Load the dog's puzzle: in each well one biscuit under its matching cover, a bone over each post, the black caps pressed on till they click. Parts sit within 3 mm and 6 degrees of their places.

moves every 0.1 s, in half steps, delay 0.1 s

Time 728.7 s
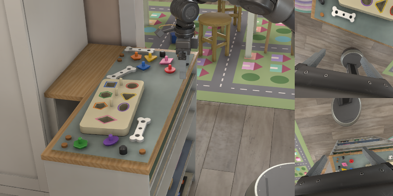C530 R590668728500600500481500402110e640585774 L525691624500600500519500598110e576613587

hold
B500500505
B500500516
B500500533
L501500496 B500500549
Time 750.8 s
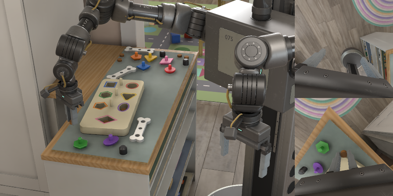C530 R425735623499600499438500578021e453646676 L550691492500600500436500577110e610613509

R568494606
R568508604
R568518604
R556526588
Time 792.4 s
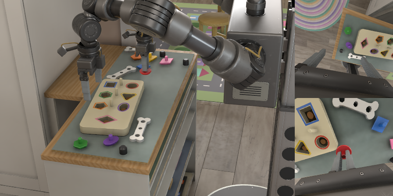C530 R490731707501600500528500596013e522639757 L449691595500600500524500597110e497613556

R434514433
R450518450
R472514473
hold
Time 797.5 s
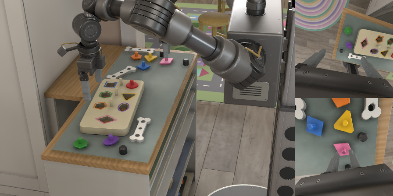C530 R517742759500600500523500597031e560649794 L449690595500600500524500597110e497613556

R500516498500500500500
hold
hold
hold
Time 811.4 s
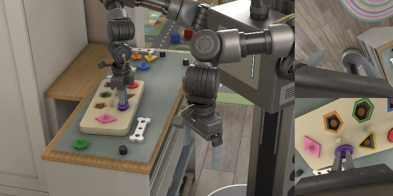C530 R469737652500600501530500595013e463643707 L524691503500600500450500587110e587613509

R502514500
R500510500
hold
hold
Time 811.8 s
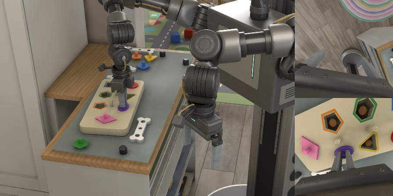C530 R469740652500600500530500595013e462644706 L524691503500600500450500587110e587613509

hold
R500500500500500500518
hold
hold
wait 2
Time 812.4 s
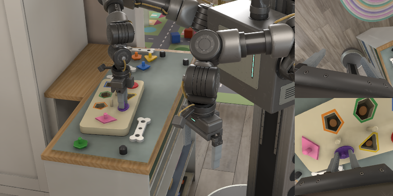C530 R469740652500600500530500595031e462644706 L524691503500600500450500587110e587613509

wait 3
R500470500
R497444495
R476440466
R452460433
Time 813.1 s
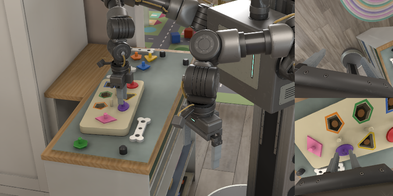C530 R468733651500600500530500595031e463641707 L524690503500600500450500587110e587613509

R431482411e494486417
R425496404500498500500e494494407
R427504403e496504400
R430508405e498514398
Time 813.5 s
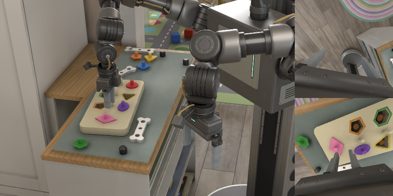C530 R456730635500600500529500596031e463637694 L524691503500600500450500587110e587613509

R428512405498498500500e501522393
R428518405e506524390
R427522403
R431526409500498502500
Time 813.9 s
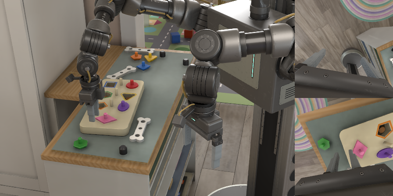C530 R442732617501600500528500596031e463641674 L524690503500600500450500587110e587613509

R442526423
R457526444
R475518469
hold
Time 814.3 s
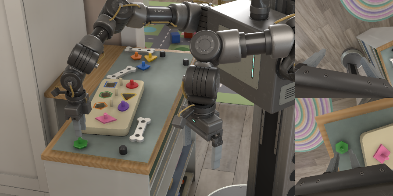C530 R432737603501600500528499596031e467648653 L524691503500600500450500587110e587613509

hold
hold
hold
R500522500
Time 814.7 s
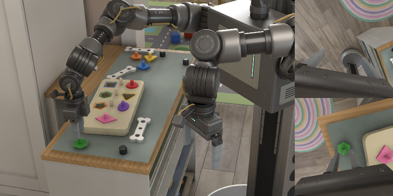C530 R432738602500600500528500596031e468650650 L524690503500600500450500587110e587613509

R500544500
R500550502
R498534502e493530504
R500514500
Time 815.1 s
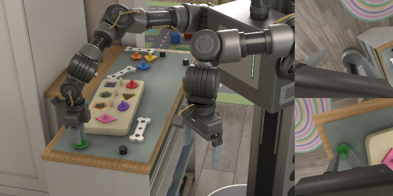C530 R431745602500600500528500596031e467654650 L524691503500600500450500587110e587613509

hold
hold
R500500500
hold
R500500502500500500476
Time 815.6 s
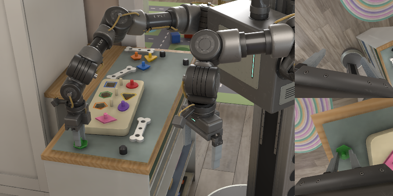C530 R432746602500600500528500596031e467656650 L524691503500600500450500587110e587613509

hold
hold
hold
hold
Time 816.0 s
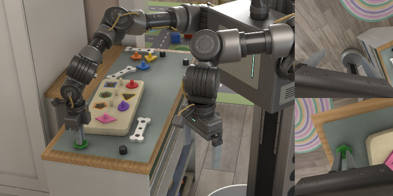C530 R432746603500600500528500596013e467656650 L524690503500600500450500587110e587613509

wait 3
R500478500
R501454504500498500500
R505424523498488500500
R515414550500476500500
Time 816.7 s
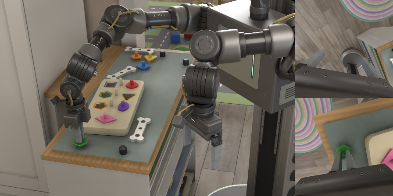C530 R431742603500600500527500596013e467654651 L524691503500600500450500587110e587613509

R520420582500468500500
R527440603500466498500
R528460617500466498500
R531472620502466498500
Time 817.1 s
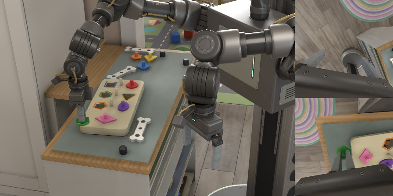C530 R435728616499600500509500600013e465641668 L524691503500600500450500587110e587613509

R531480622502466500500
R533486624502466500500e509474625
R533490624500466500500
R533494624500466498500
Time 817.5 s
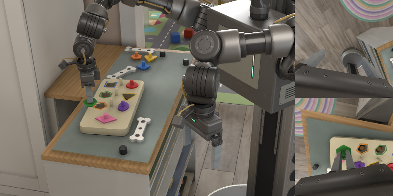C530 R441723639499600500487500599013e464635693 L524691503500600500450500587110e587613509

R532498624502468498500
R531504622502468500500
R529522614502468500500
R526544601500468500500
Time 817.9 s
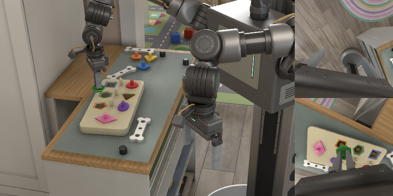C530 R447723663500600500465500594013e469634717 L524690503500600500450500587110e587613509

R518562572500474498500e511540561
R510562537500482500500e502530526
R503542512502490500500
hold
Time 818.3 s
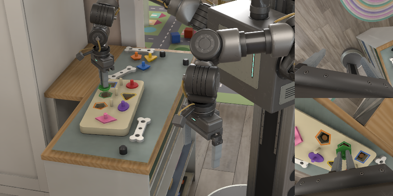C530 R450732677500600499449501586013e471641730 L524690504500600500450500587110e587613509

hold
hold
hold
R500510500500508500500e497514505
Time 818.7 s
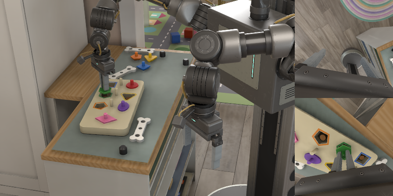C530 R451735678500600500448500585013e471642730 L524690503500600500450500587110e587613509

R502520498500516500500e493528506
R502524500e493528506
R500520500e495518503
R500514500
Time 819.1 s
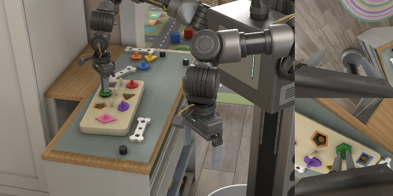C530 R451738677500600500454500589013e470646731 L524691503500600500450500587110e587613509

R502510500
R502506500
hold
hold
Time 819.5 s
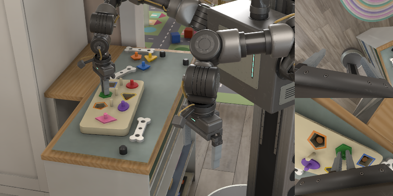C530 R451740678500600500454500589013e469647730 L524691503500600500450500587110e587613509

R500502500500500500518
hold
hold
hold
hold
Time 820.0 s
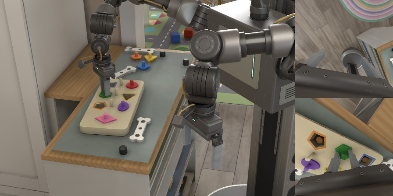C530 R451740678500600500454500589031e469647730 L524691503500600500450500587110e587613509

hold
R500470500
R497442507
R491432541500492500500
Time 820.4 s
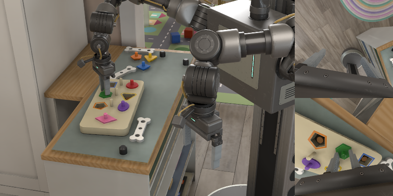C530 R450737677500600500454500589031e469647731 L524691503500600500450500587110e587613509

R483446580500484500500
R480474595500484500500
R481498582500488500500
R488508550
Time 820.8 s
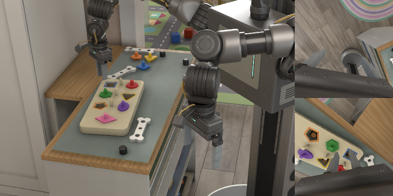C530 R448728691500600500447500585031e476645741 L524690504500600500450500587110e587613509

hold
R500500500
Re499492496
hold
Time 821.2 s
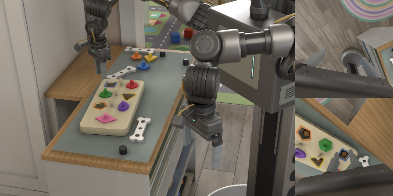C530 R446729695500600500445500584031e478648745 L524691503500600500450500587110e587613509

hold
hold
B500500497
B500500487
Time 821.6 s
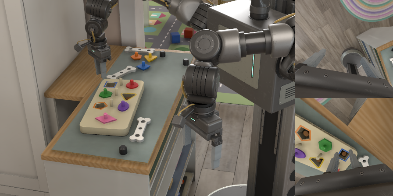C530 R446729695500600500445500584031e478647745 L524690503500600500450500587110e587613509

B500500473
R501500504 L497498503 B500500458
R499502506 L497498505 B500500445
R501500506 L497498505 B500500435
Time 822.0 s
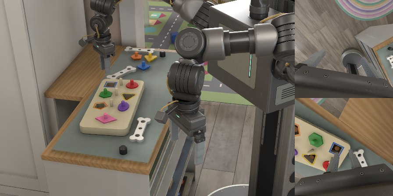C530 R452729708500600500452500588031e485647753 L512691510500600500458500591110e578613510

R501500504 B500500427
L500500502 B500500423
B500500421
B500500422
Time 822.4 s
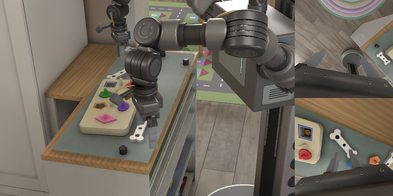C530 R469729738500600500472500596031e510647774 L487691532500600500477500597110e552613517

B500500427
B500500435
B500500443
B500500456
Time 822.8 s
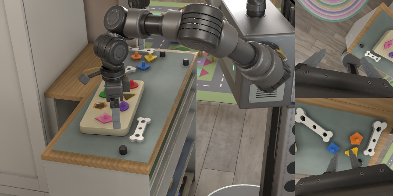C530 R490729763500600500492500600031e539647790 L467691557500600500497500600110e526613530

R500498498 B500500471
R499498496 L501500496 B500500485
R497498495 L501500494
hold
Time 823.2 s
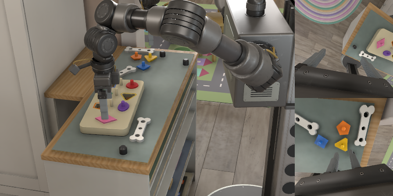C530 R500729770500600500499500600031e553647795 L461690567500600500505500600110e516613538

hold
hold
hold
R498536498500498500500
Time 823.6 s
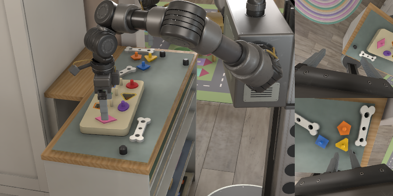C530 R499729770500600500499500600031e553647794 L461690566500600500505500600110e516613537

R495570495
R495582495
R496564499
R500544500
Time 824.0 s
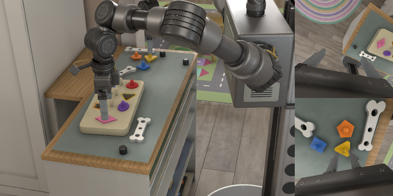C530 R498741769500600500498500600031e550651794 L461691566500600500505500600110e516613537

R502528500
R502514500
hold
hold
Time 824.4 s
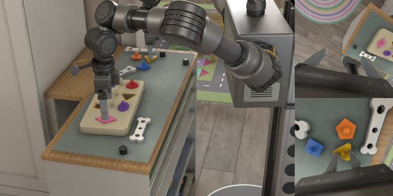C530 R498746769500600500498500600031e549654794 L461690566500600500505500600110e516613537

hold
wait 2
R500500500500500500476
hold
hold
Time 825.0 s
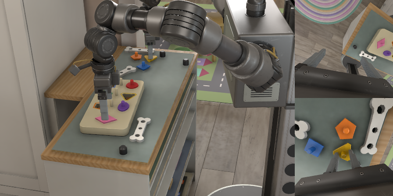C530 R498746769500600500498500600026e549654794 L461690566500600500505500600110e516613537

hold
hold
hold
R500478500
R499456494
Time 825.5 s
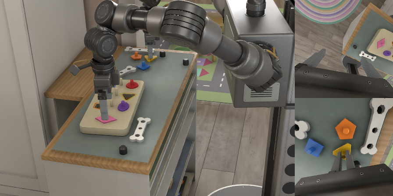C530 R498746769500600500498500600013e549654794 L461690566500600500505500600110e516613537

R490432463
R482426428
R474432399
R469442386500498498500
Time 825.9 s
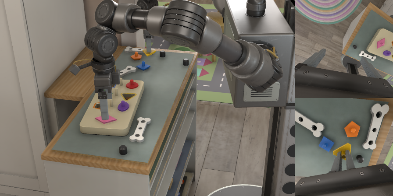C530 R496734761499600500498500600013e547649792 L461690567500600500505500600110e516613537

R470456382e425450439
R470464382e426452432
R469470378e424458425
R469476378e423468421
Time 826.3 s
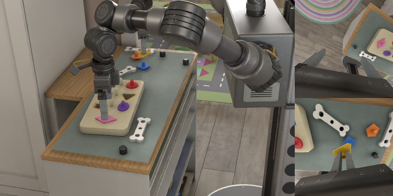C530 R490725738500600500498500600013e533639781 L461690566500600500505500600110e516613537

R467484376e424474414
R467488376e427478410
R466496374e429486403
R468500376e435490400
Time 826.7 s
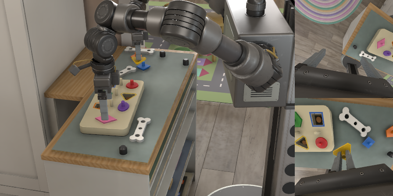C530 R484722714500600500498500600013e518633765 L461691566500600500505500600110e516613537

R468508376
R467514378
R469530380
R471542388
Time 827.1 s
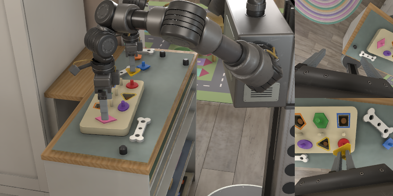C530 R478724691501600500498500600013e506633744 L461690566500600500505500600110e516613537

R475552407
R481552431
R489536461
R497516486
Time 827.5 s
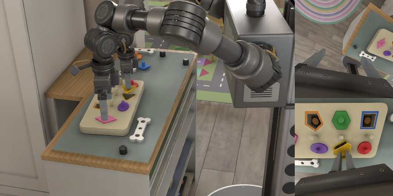C530 R474734674501600500497500600013e497640727 L461691566500600500505500600110e516613537

hold
hold
hold
hold
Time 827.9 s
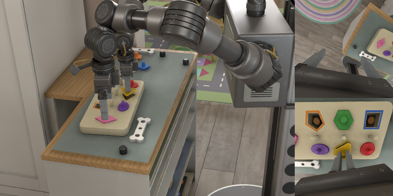C530 R474735673500600500497500600013e496642725 L461690566500600500505500600110e516613537

R500510502
R500520502
R500526502
R498520500
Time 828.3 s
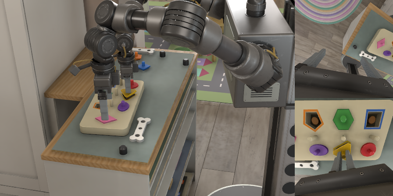C530 R474737673500600500497500600013e496643725 L461690566500600500505500600110e516613537

R498514500
R500510500e499502496
R502508500e499500496
hold
